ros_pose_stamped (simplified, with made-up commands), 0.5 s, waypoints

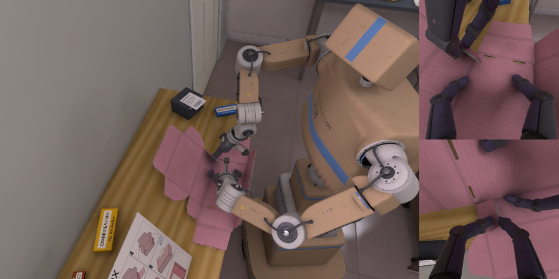R 439 -88 58, 46 -11 -88, 48 86 14, 0, tips 0 1 140, 0 13 148. L 405 -35 16, -1 -75 -66, -100 1 0, 80, tips 0 51 146, 0 -45 147. Base. Camera 505 668 1067, -4 -64 -77, -100 5 1
right_pose: {position: {x: 0.4394, y: -0.0882, z: 0.0580}, orientation: {x: 0.260, y: 0.934, z: 0.007, w: 0.243}}
right_gripper: {position: 0.0000}
right_thumb: {thumb_x: 0.0000, thumb_y: 0.0007, thumb_z: 0.1397}
right_index: {index_x: 0.0000, index_y: 0.0125, index_z: 0.1476}
left_pose: {position: {x: 0.4054, y: -0.0347, z: 0.0165}, orientation: {x: 0.640, y: -0.649, z: 0.290, w: 0.291}}
left_gripper: {position: 0.0802}
left_thumb: {thumb_x: 0.0000, thumb_y: 0.0513, thumb_z: 0.1462}
left_index: {index_x: 0.0000, index_y: -0.0455, index_z: 0.1470}
base: {forward: 0.0000, left: 0.0000, turn_left: 0.000}

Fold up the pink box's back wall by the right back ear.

right_pose: {position: {x: 0.4331, y: -0.0849, z: 0.0470}, orientation: {x: 0.257, y: 0.939, z: 0.012, w: 0.226}}
right_thumb: {thumb_x: 0.0000, thumb_y: 0.0213, thumb_z: 0.1265}
right_index: {index_x: 0.0000, index_y: -0.0336, index_z: 0.1129}
left_pose: {position: {x: 0.4082, y: -0.0342, z: 0.0101}, orientation: {x: 0.646, y: -0.647, z: 0.283, w: 0.291}}
left_gripper: {position: 0.1261}
left_thumb: {thumb_x: 0.0000, thumb_y: 0.0556, thumb_z: 0.1462}
left_index: {index_x: 0.0000, index_y: -0.0880, index_z: 0.1368}
base: {forward: 0.0001, left: 0.0002, turn_left: 0.000}
